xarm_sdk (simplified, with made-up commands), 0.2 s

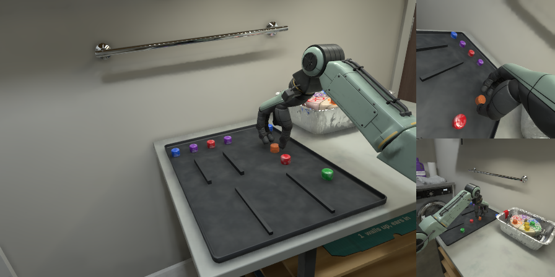R 586 267 41, 0 0 -100, 82 57 0, 33, tips 20 30 149, 31 82 150, 8 82 150, -13 48 79. Camera -122 405 386, 91 7 -41, 3 -99 -10
arm.set_servo_cartesian([586.0, 267.3, 41.0, -179.9, 0.0, 125.1])
arm.set_gripper_position(241)
arm.move_thumb(19.6, 30.4, 148.5)
arm.move_index(31.0, 82.2, 149.6)
arm.move_middle(7.9, 82.3, 150.1)
arm.move_ring(-13.5, 48.4, 79.4)

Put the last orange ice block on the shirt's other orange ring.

arm.set_servo_cartesian([586.1, 267.4, 29.9, -180.0, 0.0, 125.1])
arm.set_gripper_position(191)
arm.move_thumb(19.6, 35.4, 148.5)
arm.move_index(31.0, 78.2, 149.6)
arm.move_middle(7.9, 77.3, 150.1)
arm.move_ring(-13.5, 48.3, 79.0)
